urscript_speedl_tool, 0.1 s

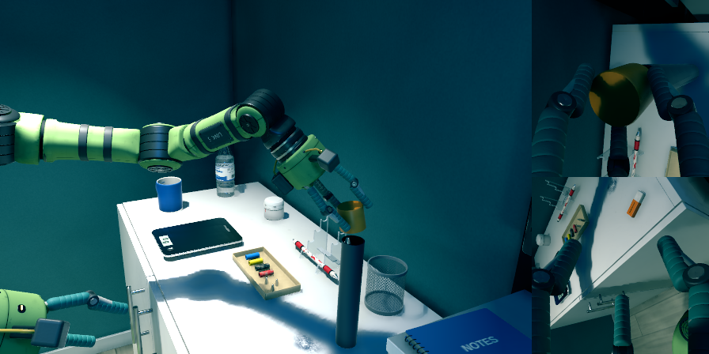R -193 363 446, 65 53 55, 36 42 -83, 69. L 146 307 704, 68 72 -12, -50 34 -80, 50. Camera 1355, 0 33 95, 100 0 0

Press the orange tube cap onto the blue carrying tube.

speedl(in_tool([0.000, 0.000, 0.000, 0.00, 0.00, 0.00]), a=5) # right
rq_move(83) # right
speedl(in_tool([-0.020, 0.006, 0.020, 0.00, 0.00, 0.00]), a=5) # left
rq_move(154) # left
